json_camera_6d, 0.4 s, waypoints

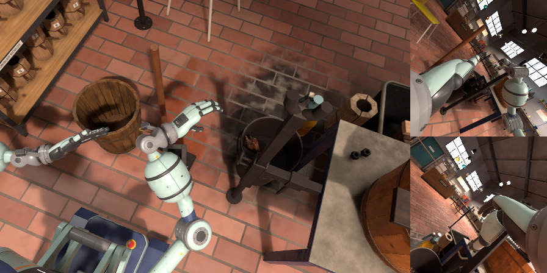R 8 -61 933, 67 4 74, 50 -76 -41, 80, tips 15 -1 124, 21 94 125, 4 94 126, -12 95 122. L -371 63 946, 89 44 -12, -45 80 -40, 28, tips 55 -104 75, 26 -140 101, 5 -154 102, -18 -145 97. Camera 1719, 7 -39 -92
{"right": {"position": [0.008, -0.061, 0.933], "rotation": [-0.551, -0.649, 0.525, 0.503, -0.760, -0.412], "gripper": 0.080, "thumb": [0.015, -0.001, 0.124], "index": [0.021, 0.094, 0.125], "middle": [0.004, 0.094, 0.126], "ring": [-0.012, 0.095, 0.122]}, "left": {"position": [-0.371, 0.063, 0.946], "rotation": [0.076, -0.412, -0.908, -0.451, 0.798, -0.400], "gripper": 0.028, "thumb": [0.055, -0.104, 0.075], "index": [0.026, -0.140, 0.101], "middle": [0.005, -0.154, 0.102], "ring": [-0.018, -0.145, 0.097]}}

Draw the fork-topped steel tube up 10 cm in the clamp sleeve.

{"right": {"position": [0.023, -0.038, 1.021], "rotation": [-0.436, -0.295, 0.850, 0.367, -0.921, -0.131], "gripper": 0.080, "thumb": [0.015, -0.001, 0.124], "index": [0.021, 0.094, 0.125], "middle": [0.004, 0.095, 0.125], "ring": [-0.012, 0.095, 0.122]}, "left": {"position": [-0.371, 0.063, 0.946], "rotation": [0.076, -0.412, -0.908, -0.451, 0.798, -0.400], "gripper": 0.029, "thumb": [0.055, -0.104, 0.075], "index": [0.027, -0.143, 0.098], "middle": [0.005, -0.154, 0.102], "ring": [-0.018, -0.145, 0.097]}}
